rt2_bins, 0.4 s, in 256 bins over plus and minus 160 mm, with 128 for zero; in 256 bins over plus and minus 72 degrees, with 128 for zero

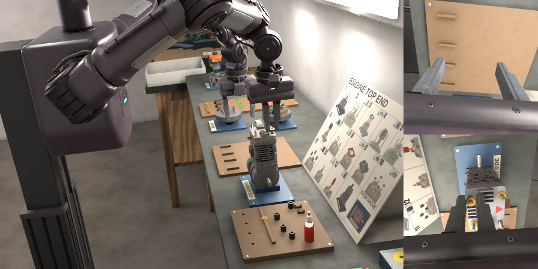R 499 -20 188, 0 0 -100, -100 -1 0, 13. L 454 255 129, 0 0 -100, 100 1 0, 69. Base. Camera 278 -1108 630, 3 93 -38, 99 -8 -11

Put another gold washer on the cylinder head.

0 128 128 126 128 128 128 234 128 128 128 128 128 128 94 128 128 128
